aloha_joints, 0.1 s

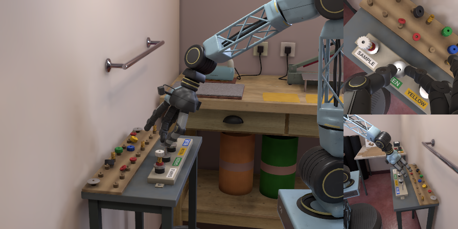R joints -8 -4 -39 125 26 47 18, 536 -180 90, 39 19 -90, 43 -91 0, 14, tips 0 -20 176, 30 99 174, 0 17 178, -30 99 174. Torso joints 274. Camera 495 1294 607, 2 -96 -28, -100 -2 0
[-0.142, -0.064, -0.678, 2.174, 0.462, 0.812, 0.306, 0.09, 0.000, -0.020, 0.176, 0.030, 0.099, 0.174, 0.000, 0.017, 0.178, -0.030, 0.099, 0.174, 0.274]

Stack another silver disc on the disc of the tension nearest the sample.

[-0.140, -0.043, -0.684, 2.193, 0.496, 0.787, 0.264, 0.00, 0.000, -0.015, 0.174, 0.030, 0.099, 0.174, 0.000, 0.009, 0.175, -0.030, 0.099, 0.174, 0.274]
